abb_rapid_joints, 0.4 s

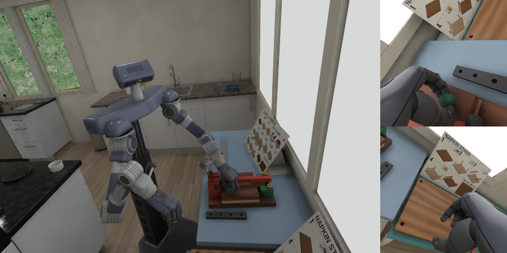R joints 73 45 -41 115 55 -105 -6, 414 -360 242, 0 0 -100, 99 17 0, 18, tips 15 24 125, 16 69 125, 7 44 74, -10 40 66, -22 39 59. L joints 20 41 -69 95 16 -79 40, 505 4 94, 0 0 -100, -96 26 0, 20, tips 16 -31 124, 24 -66 125, 6 -66 124, -10 -40 59, -21 -40 53. Torso joints 658. Base. Camera 820 -789 887, -48 76 -43, 87 47 -13
T_ROB_R: MoveAbsJ [73.0,45.3,-41.0,115.1,54.6,-104.9,-6.4], vmax, fine, tool0;
T_ROB_R: g_MoveTo 17.8;
T_ROB_R: Set_thumb [15.0,23.6,124.8];
T_ROB_R: Set_index [15.6,69.1,125.4];
T_ROB_R: Set_middle [6.6,43.8,73.8];
T_ROB_R: Set_ring [-9.9,40.0,65.7];
T_ROB_R: Set_little [-21.6,39.1,59.0];
T_ROB_L: MoveAbsJ [20.1,40.8,-68.8,95.0,15.5,-78.8,40.2], vmax, fine, tool0;
T_ROB_L: g_MoveTo 20.2;
T_ROB_L: Set_thumb [16.1,-31.0,123.9];
T_ROB_L: Set_index [24.2,-66.4,125.2];
T_ROB_L: Set_middle [6.3,-66.0,124.4];
T_ROB_L: Set_ring [-9.7,-40.4,58.9];
T_ROB_L: Set_little [-21.3,-39.9,53.4];
Set_torso [658.2];
Set_base [0.0,0.0,0.0];

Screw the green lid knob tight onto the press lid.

T_ROB_R: MoveAbsJ [73.1,45.2,-41.0,115.1,54.6,-104.9,-6.5], vmax, fine, tool0;
T_ROB_R: g_MoveTo 17.7;
T_ROB_R: Set_thumb [15.2,22.8,124.8];
T_ROB_R: Set_index [15.5,69.0,125.4];
T_ROB_R: Set_middle [6.5,43.9,73.9];
T_ROB_R: Set_ring [-9.9,39.9,65.7];
T_ROB_R: Set_little [-21.4,39.1,59.0];
T_ROB_L: MoveAbsJ [28.0,46.2,-71.2,90.5,43.5,-66.9,2.0], vmax, fine, tool0;
T_ROB_L: g_MoveTo 2.5;
T_ROB_L: Set_thumb [16.4,-58.2,113.1];
T_ROB_L: Set_index [21.9,-51.4,120.2];
T_ROB_L: Set_middle [5.3,-54.7,120.0];
T_ROB_L: Set_ring [-9.7,-42.1,55.6];
T_ROB_L: Set_little [-21.3,-40.8,51.7];
Set_base [0.1,0.0,0.0];
